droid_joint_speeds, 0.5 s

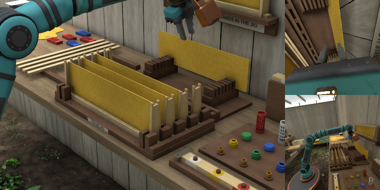R joints 21 22 64 1 74 86, 890 -313 1040, 32 -10 -94, 90 -27 33, 30. Base. Camera -499 -1037 1550, 76 50 -43, 54 -84 -2

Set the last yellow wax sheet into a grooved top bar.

[0.00, 0.10, -0.07, 0.01, -0.07, 0.00, 0.73, 0.000, 0.000, 0.000]
